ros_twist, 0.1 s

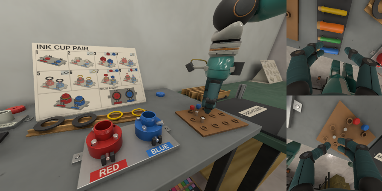R 361 -335 74, 4 -6 -100, 52 -85 7, 17, tips 0 -18 145, 12 16 147, -12 16 146. L 396 248 114, -1 2 -100, 29 -96 -2, 53, tips 0 36 146, 12 -35 146, -12 -35 146. Base. Head -23 20. Camera 193 -37 209, 86 -37 -34, -40 -92 0

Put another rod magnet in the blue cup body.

right_twist: {linear: {x: -0.007, y: 0.003, z: -0.051}, angular: {x: 0.00, y: 0.00, z: 0.00}}
right_gripper: {position: 0.017}
right_thumb: {thumb_x: 0.000, thumb_y: 0.000, thumb_z: 0.000}
right_index: {index_x: 0.000, index_y: 0.000, index_z: 0.000}
right_middle: {middle_x: 0.000, middle_y: 0.000, middle_z: 0.000}
left_twist: {linear: {x: 0.000, y: 0.000, z: 0.000}, angular: {x: 0.00, y: 0.00, z: 0.00}}
left_gripper: {position: 0.053}
left_thumb: {thumb_x: 0.000, thumb_y: 0.000, thumb_z: 0.000}
left_index: {index_x: 0.000, index_y: 0.000, index_z: 0.000}
left_middle: {middle_x: 0.000, middle_y: 0.000, middle_z: 0.000}
cmd_vel: {linear: {x: 0.000, y: 0.000}, angular: {z: 0.00}}
head: {pan: 0.00, tilt: 0.00}
